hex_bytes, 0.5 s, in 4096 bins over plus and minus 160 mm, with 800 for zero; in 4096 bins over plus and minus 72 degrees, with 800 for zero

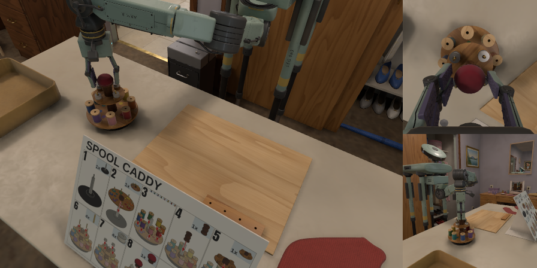R -279 545 726, 0 100 0, 99 0 15, 59. Base. Camera 709, 4 73 68, 100 -5 0

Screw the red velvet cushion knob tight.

8057FE8007FE802420825800800800
